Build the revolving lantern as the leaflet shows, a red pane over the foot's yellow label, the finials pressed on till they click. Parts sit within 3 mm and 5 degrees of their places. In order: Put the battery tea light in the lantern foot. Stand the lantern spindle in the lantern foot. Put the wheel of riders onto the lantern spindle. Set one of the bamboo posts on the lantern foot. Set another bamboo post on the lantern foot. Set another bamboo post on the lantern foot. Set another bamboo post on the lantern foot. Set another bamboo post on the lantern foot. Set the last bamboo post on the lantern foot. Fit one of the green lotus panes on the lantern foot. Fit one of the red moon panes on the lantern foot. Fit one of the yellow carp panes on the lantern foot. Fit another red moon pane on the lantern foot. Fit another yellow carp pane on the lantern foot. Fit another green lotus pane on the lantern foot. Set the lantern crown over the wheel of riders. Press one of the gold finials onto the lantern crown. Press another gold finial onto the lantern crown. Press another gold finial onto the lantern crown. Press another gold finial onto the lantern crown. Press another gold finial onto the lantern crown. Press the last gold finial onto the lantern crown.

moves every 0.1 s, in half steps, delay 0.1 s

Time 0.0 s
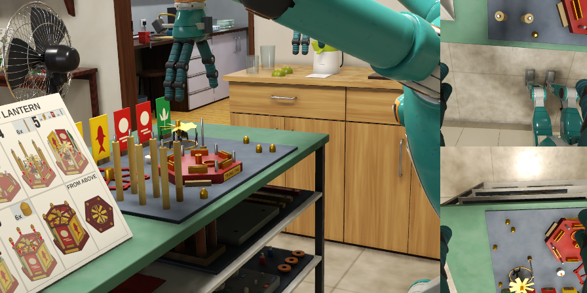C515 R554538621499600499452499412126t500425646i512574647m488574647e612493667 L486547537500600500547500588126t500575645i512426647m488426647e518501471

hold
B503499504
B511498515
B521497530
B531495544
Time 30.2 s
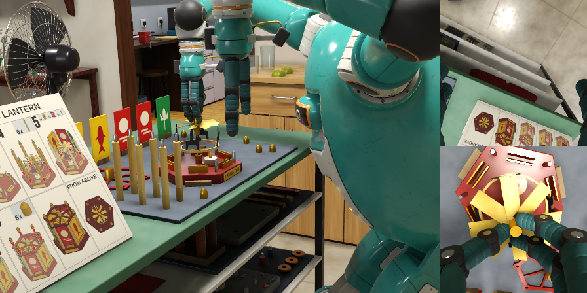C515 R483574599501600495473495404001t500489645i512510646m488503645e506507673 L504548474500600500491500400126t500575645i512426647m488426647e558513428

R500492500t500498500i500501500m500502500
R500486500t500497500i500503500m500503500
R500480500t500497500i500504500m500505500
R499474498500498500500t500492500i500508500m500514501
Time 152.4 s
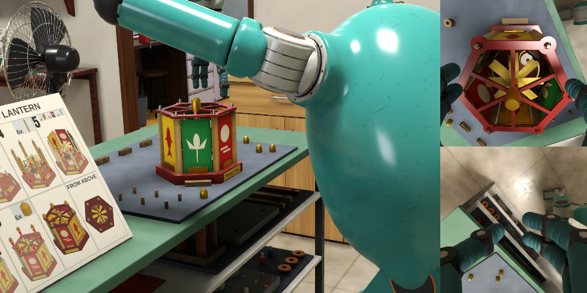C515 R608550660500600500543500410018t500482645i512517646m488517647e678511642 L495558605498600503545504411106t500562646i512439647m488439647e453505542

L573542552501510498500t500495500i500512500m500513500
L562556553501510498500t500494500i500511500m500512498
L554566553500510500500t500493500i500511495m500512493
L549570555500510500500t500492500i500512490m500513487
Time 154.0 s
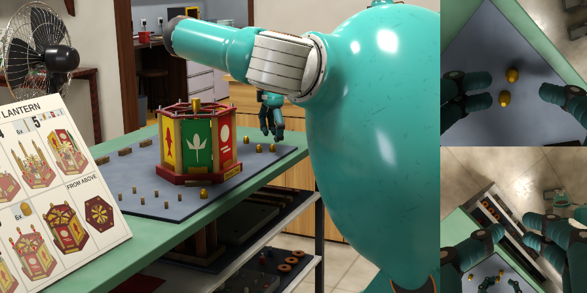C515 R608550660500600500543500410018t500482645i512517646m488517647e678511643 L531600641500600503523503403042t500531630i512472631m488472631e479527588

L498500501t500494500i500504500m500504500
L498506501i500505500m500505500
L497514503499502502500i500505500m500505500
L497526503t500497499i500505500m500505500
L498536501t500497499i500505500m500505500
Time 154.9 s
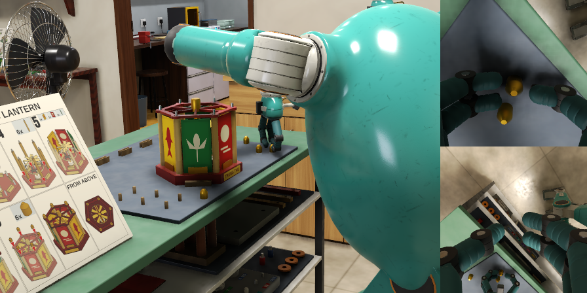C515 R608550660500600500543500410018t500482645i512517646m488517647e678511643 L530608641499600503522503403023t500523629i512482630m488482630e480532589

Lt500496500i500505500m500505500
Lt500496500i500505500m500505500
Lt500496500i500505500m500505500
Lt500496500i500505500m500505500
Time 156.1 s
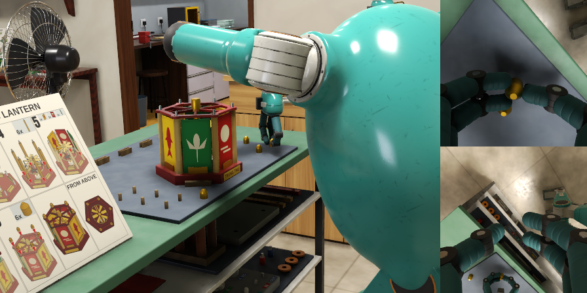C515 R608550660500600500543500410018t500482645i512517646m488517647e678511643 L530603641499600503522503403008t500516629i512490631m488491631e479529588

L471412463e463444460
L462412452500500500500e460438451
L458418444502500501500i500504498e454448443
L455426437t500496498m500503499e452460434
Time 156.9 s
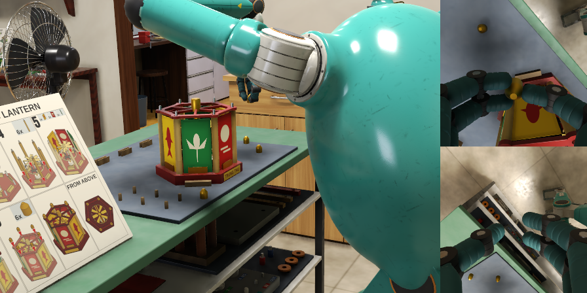C515 R608550660500600500543500410018t500482645i512517646m488517647e678511642 L514569619498600506522506403007t500516630i512490631m488492630e462508564

L452462428
L462482443
L474498459
L486504477e492496471
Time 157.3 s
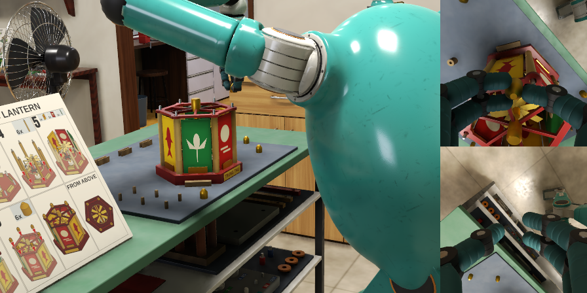C515 R608550660500600500543500410018t500482645i512517646m488517647e678511642 L505561604498600507522507403007t500516630i512490631m488492630e454506546

L491506487
hold
hold
hold
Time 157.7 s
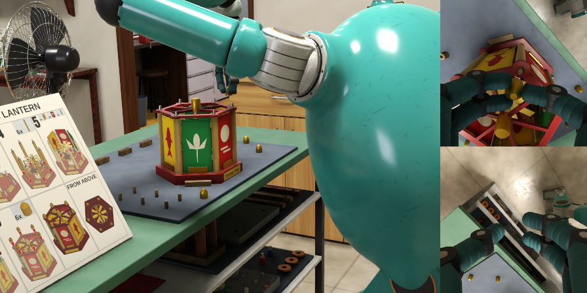C515 R608550660500600500543500410018t500482645i512517646m488517647e678511642 L502562600498600506522507403007t500516630i512490631m488492630e453506542

L507508498
L512516493
L510518495
L502518499
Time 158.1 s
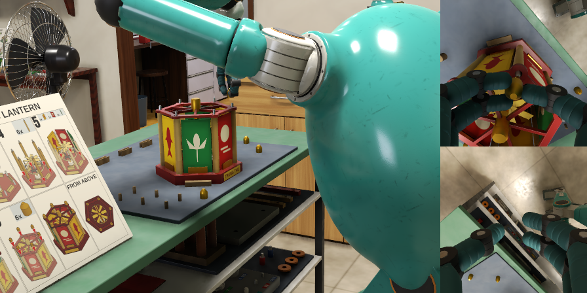C515 R608550660500600500543500410018t500482645i512517646m488517647e678511642 L504563599498600506522506403007t500516630i512490631m488492630e453506543

L500516500
L500514500502500501500
L500510500
L500508500
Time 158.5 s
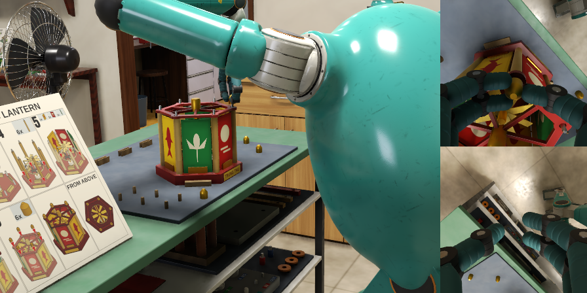C515 R608550660500600500543500410018t500482645i512517646m488517647e678511642 L504567599498600507522507403007t500516630i512490631m488492630e452508543

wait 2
L500500500
hold
Lt500495498i500506497m500503498
L500502500t500489494i500510494m500508495
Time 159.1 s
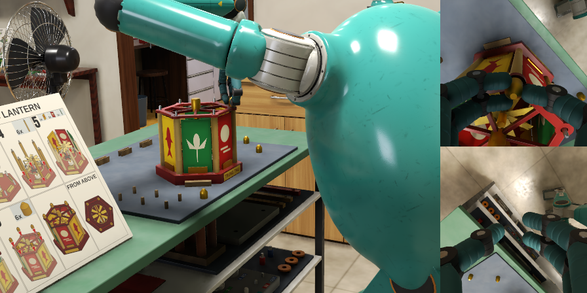C515 R608550660500600500543500410018t500482645i512517646m488517647e678511642 L504568599498600507522507403007t500516630i512490631m488492630e452508543

Lt500483490i500515491m500513492
L500504500t500482488i500516489m500514491
L500504500i500517489
L500508500t500485491i500516491m500510494
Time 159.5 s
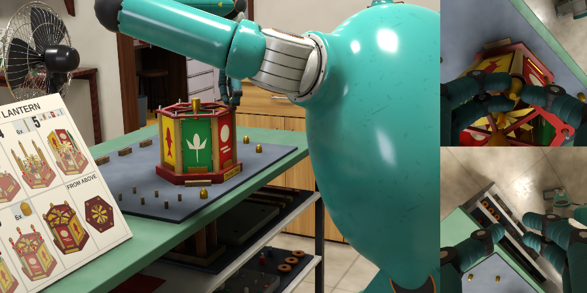C515 R608550660500600500543500410018t500482645i512517646m488517647e678511642 L504568599498600507522507403005t500514629i512490631m488494629e452508543

L500512500i500515491
L501516498t500484490i500517490m500511494
L499520498t500482489i500518489m500512493
L498520499
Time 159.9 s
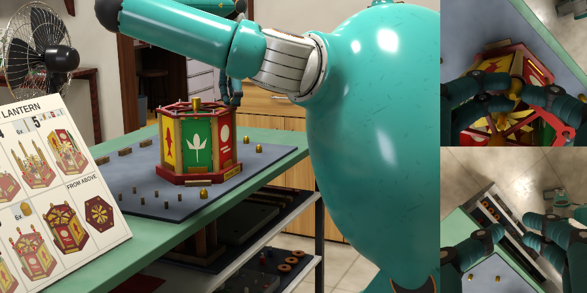C515 R608550660500600500543500410018t500482645i512517646m488517647e678511642 L504569599498600508522508403005t500514629i512490631m488494629e452509543

Lt500482488i500517490m500513492
L498512499
L497504497
L498498499
L500494500
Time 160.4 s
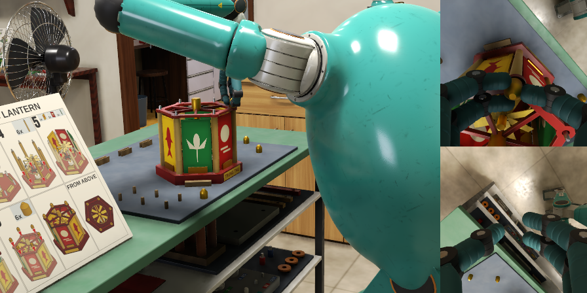C515 R608550660500600500543500410018t500482645i512517646m488517647e678511642 L504569599498600507522507403005t500514629i512490631m488494629e452509543

L500492500t500483489i500516491
Lt500486491i500513492m500509494
Lt500487492i500513493
hold
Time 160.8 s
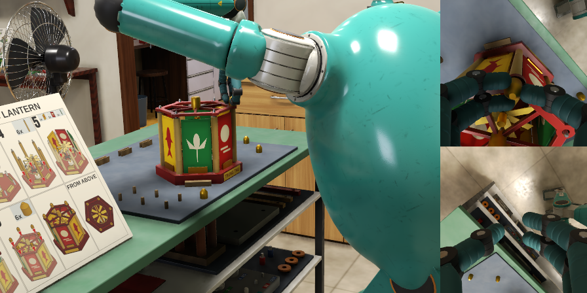C515 R608550660500600500543500410018t500482645i512517646m488517647e678511642 L504568599498600507522507403005t500514629i512490631m488494630e452509543

hold
L500504500t500490494i500510495m500507496
L500508500t500496498i500504499m500503499
Lt500501500i500499500m500499500
Lt500502500i500498500m500498500
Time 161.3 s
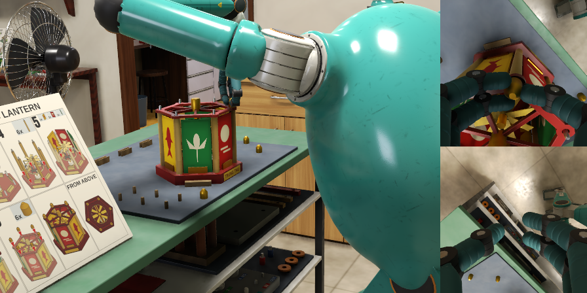C515 R608550660500600500543500410018t500482645i512517646m488517647e678511642 L504569599498600507522507403005t500515630i512490631m488494630e452509543

Lt500503500i500496500m500497500
L500498500t500504500i500496500m500496500
L500492500t500511500i500488500m500484500
L500482500t500507500i500489499m500484500
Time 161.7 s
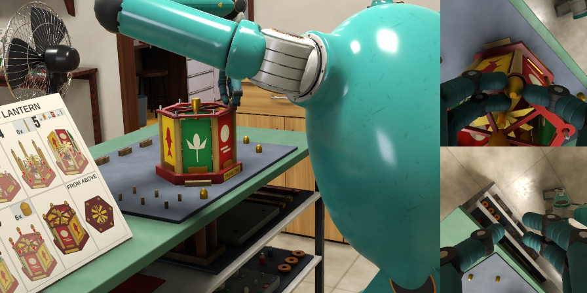C515 R608550660500600500543500410018t500482645i512517646m488517647e678511642 L504568599498600507522507403013t500518630i512486631m488490630e452509543

L500474500t500504500i500493499m500489500
L500466500m500496500e507480496
L500452500t500499500e509472492
L500444500
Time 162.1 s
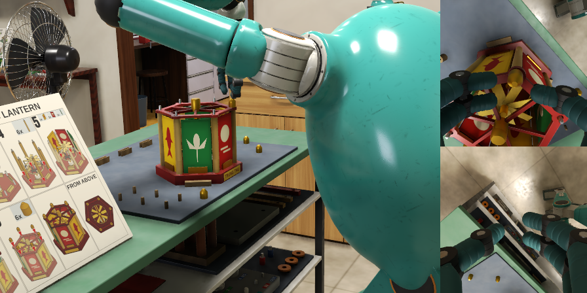C515 R608550660500600500543500410018t500482645i512517646m488517647e678511642 L504562599498600507522507403030t500524630i512477630m488477630e453506542

L500462500
hold
hold
hold
B500502500
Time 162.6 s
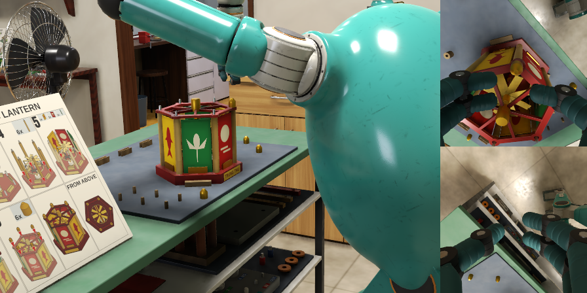C515 R608550660500600500543500410018t500482645i512517646m488517647e678511642 L504555599498600507522507403029t500524630i512477630m488477630e454503541

B501508500
B502516500
B503523500
B504528499
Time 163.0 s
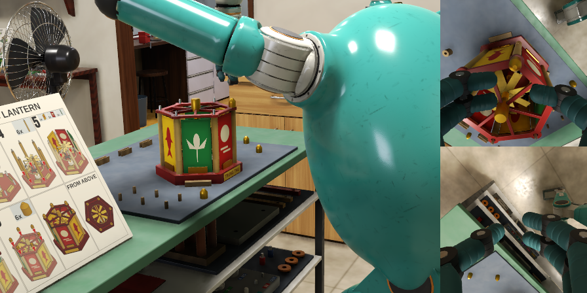C515 R605550658499600500543500410018t500482645i512517646m488517647e675511641 L502555598498600507522507403029t500524630i512477630m488477630e451503540

B504530499
B503530499
B503527500
B503521500
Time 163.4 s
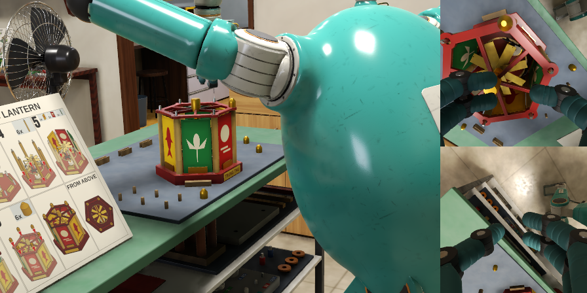C515 R594550652500600500543500410018t500482645i512517646m488517647e664511634 L490555591498600507522507403029t500524630i512477630m488477630e440503534

B502514500
hold
hold
hold
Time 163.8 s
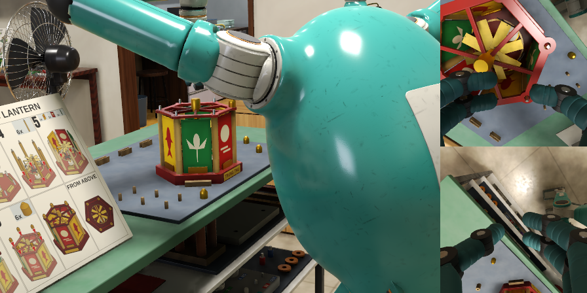C515 R588550648500600500543500410018t500482645i512517646m488517647e658511631 L484555588498600507522507403029t500524630i512477630m488477630e434503530

hold
hold
L498500499
hold
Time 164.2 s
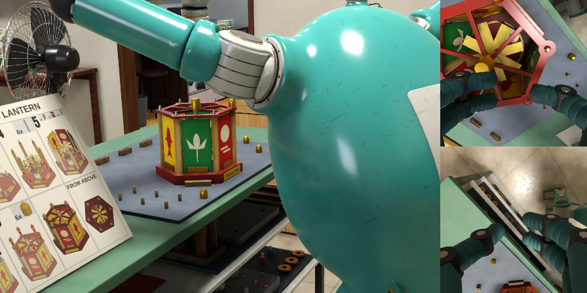C515 R588550649500600500543500410018t500482645i512517646m488517647e658511631 L484555588498600507522507403029t500524630i512477630m488477630e434503531

hold
L482506505500496500500t500506500i500494500m500494500
L461514512500490500500
L438522520498482499500i500495500m500495500
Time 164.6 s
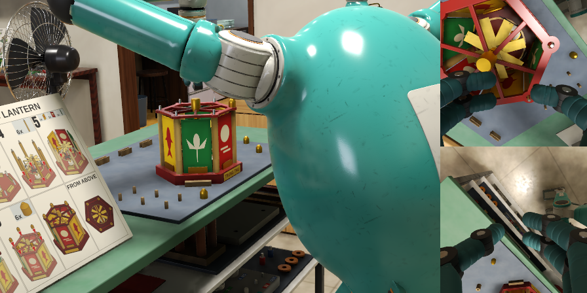C515 R588550648500600500543500410018t500482645i512517646m488517647e658511631 L482556589498600507524507403034t500526630i512475631m488475631e434503530

L420528527498478499500
L410532531500476500500
L406534531500474500500e490520485
L406538531500474500500e492520491
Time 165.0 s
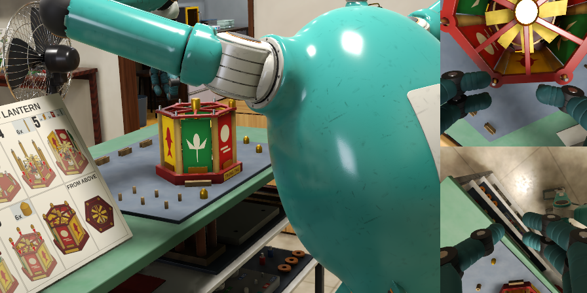C515 R588550648500600500543500410018t500482645i512517646m488517647e658511631 L464562595498600505540506409041t500530630i512472631m488472631e431509526

L408542532500474500500e492524498
L413550534500474500500e495526511
L419552537500474500500e497524518
L421554542499474502500
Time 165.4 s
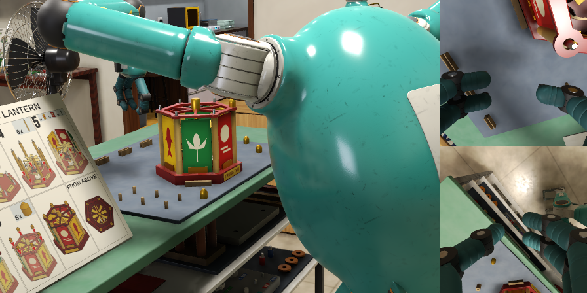C515 R588550648500600500543500410018t500482645i512517646m488517647e658511631 L444572602498600504557505418041t500530630i512471631m488472631e429514526

L421556544499474502500
L421558542500474500500
L421556542500474500500
L420556542500474500500
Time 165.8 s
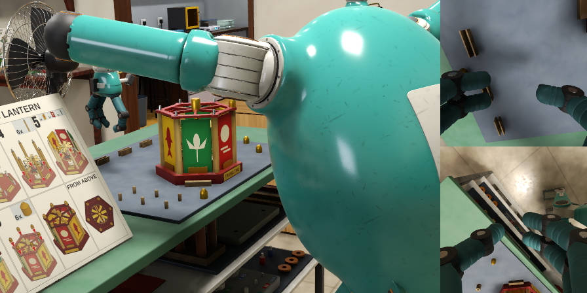C515 R588550648500600500543500410018t500482645i512517646m488517647e658511631 L426585610497600502573503431041t500530630i512471631m488472631e429521534

L421554542502474501500
L431550538502476501500
L443542534500480500500
L460528524500486500500
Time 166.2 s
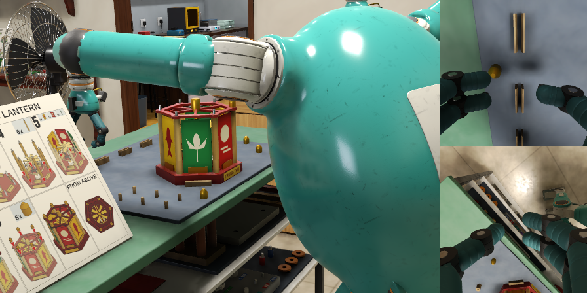C515 R588550648500600500543500410018t500482645i512517646m488517647e658511631 L410596618498600501584502446041t500530630i512471631m488471631e433529545

L477516516501492502500
L490508507
hold
L499500502500500500500
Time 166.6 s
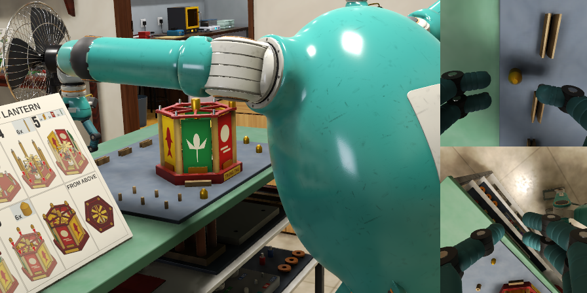C515 R588550648500600500543500410018t500482645i512517646m488517647e658511631 L405599621497600501587503451041t500530630i512471631m488471631e436533552

hold
hold
hold
hold
L501506496t500493500i500505500m500505500
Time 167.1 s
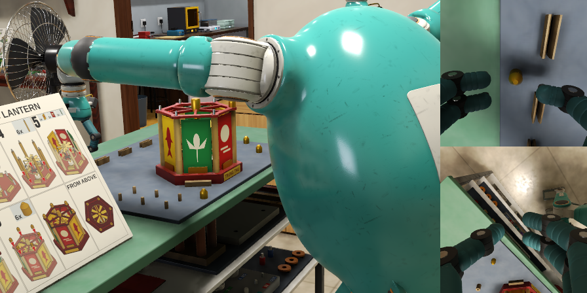C515 R588550648500600500543500410018t500482645i512517646m488517647e658511631 L405599621497600501587503451041t500530630i512471631m488471631e436534552

L500514492
L500528492i500505500m500505500
L499536496i500505500m500505500
L501536498i500505500m500505500
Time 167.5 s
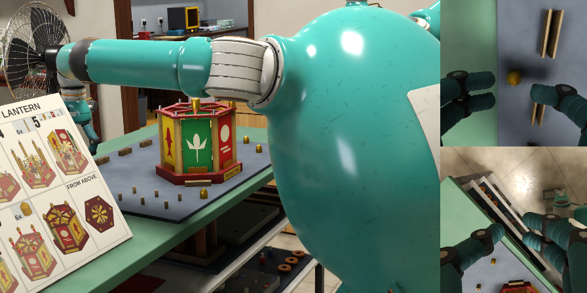C515 R588550648500600500543500410018t500482645i512517646m488517647e658511631 L405603620497600501587503451030t500524630i512476631m488476631e435535551

L500528500t500499500i500505500m500505500
L500514500t500498500i500505500m500505500
Lt500497500i500505500m500505500
Lt500496500i500505500m500505500
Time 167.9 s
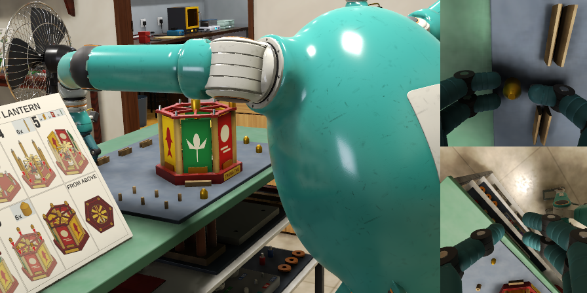C515 R588550648500600500543500410018t500482645i512517646m488517647e658511631 L405608620497600501587503451024t500522630i512481630m488481631e435538551

Lt500496500i500505500m500505500
Lt500496500i500505500m500505500
Lt500496499i500505500m500505500
Lt500496499i500505500m500505500
